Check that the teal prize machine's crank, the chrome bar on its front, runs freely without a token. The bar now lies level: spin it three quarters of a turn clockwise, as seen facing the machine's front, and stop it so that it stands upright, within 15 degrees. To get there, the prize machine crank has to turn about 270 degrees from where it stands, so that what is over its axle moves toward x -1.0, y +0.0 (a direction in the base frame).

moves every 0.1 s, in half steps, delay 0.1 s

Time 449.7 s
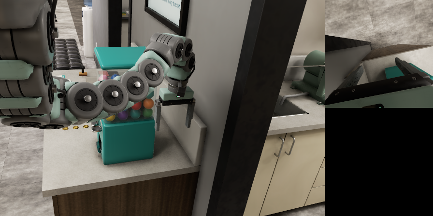C527 R519637481500600500405500467110e493570435

hold
B500505500
B500518500
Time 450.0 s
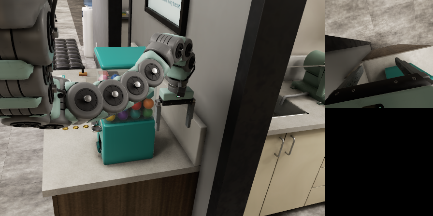C527 R519637481500600500406500467110e493570435

B500534500
B500544500
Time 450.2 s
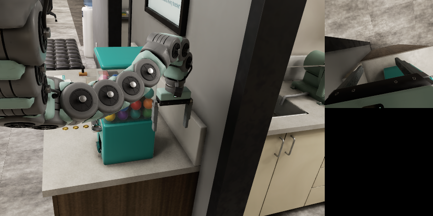C527 R515637480500600500406500467110e490570434

B500543500
B500534500
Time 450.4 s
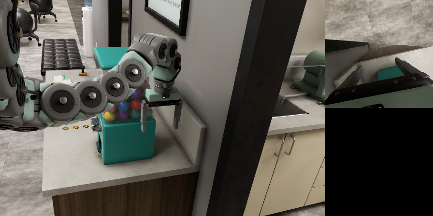C527 R505637476500600500406500467110e481570431

B500518500
hold
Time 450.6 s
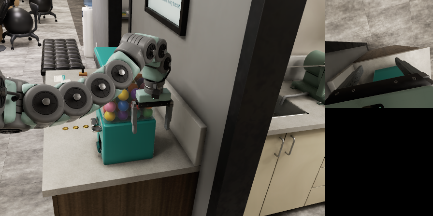C527 R498637474500600500406500467110e473570428

hold
hold
